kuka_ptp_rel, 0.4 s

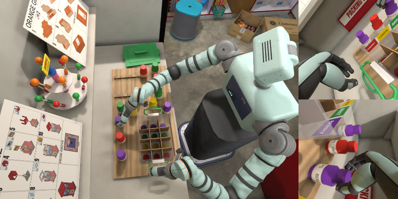R joints 55 21 -23 78 49 -75 -16, 671 -108 110, 49 -28 -82, 50 87 0, 37, tips 13 15 105, 18 65 106, 3 64 105. L joints 45 38 -14 110 76 -118 68, 545 211 163, -1 0 -100, -99 15 1, 14, tips 12 -26 105, 18 -52 105, 3 -53 105. Torso joints 237. Base. Camera 617 286 1109, -12 -42 -90, -97 25 1

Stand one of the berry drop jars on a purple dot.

R: PTP_REL {A1 -0.32, A2 -0.03, A3 -0.16, A4 -0.50, A5 -0.34, A6 0.97, A7 -0.55}
R: GRIP(17.6)
R: SET_thumb({thumb_x 0.0, thumb_y 0.9, thumb_z 0.1})
R: SET_index({index_x 0.0, index_y -3.2, index_z 0.1})
R: SET_middle({middle_x 0.0, middle_y -3.5, middle_z 0.0})
L: GRIP(14.1)
